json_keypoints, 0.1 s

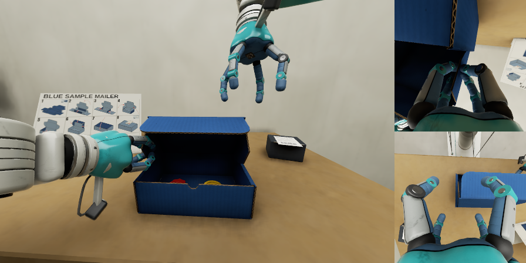R 452 -105 258, -28 5 -96, 69 70 -17, 99, tips 0 -56 123, 56 0 123, 0 56 123, -56 0 123. L 463 119 120, 87 -38 -33, 1 66 -75, 5, tips 0 8 122, 10 0 123, 0 -10 124, -9 0 122. Base. Head 0 14. Camera 170 0 245, 97 0 -25, 0 -100 0
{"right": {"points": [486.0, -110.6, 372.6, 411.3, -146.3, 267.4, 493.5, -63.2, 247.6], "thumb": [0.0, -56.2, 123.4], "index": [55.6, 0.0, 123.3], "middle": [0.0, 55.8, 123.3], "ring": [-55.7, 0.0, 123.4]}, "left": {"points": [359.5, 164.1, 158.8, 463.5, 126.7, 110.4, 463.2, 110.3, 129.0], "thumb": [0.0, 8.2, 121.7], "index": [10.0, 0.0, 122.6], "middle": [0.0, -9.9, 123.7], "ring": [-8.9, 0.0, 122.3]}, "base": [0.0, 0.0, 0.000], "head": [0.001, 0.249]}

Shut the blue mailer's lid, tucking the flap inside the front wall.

{"right": {"points": [500.0, -76.5, 363.2, 421.3, -112.6, 261.1, 504.0, -30.9, 237.4], "thumb": [0.0, -56.3, 123.4], "index": [55.9, 0.0, 123.2], "middle": [0.0, 56.1, 123.3], "ring": [-56.0, 0.0, 123.4]}, "left": {"points": [359.6, 164.5, 158.4, 463.4, 125.2, 111.7, 463.3, 112.0, 126.7], "thumb": [0.0, 5.5, 120.9], "index": [6.2, 1.0, 121.2], "middle": [2.0, -2.9, 119.9], "ring": [-1.9, 1.0, 119.2]}}
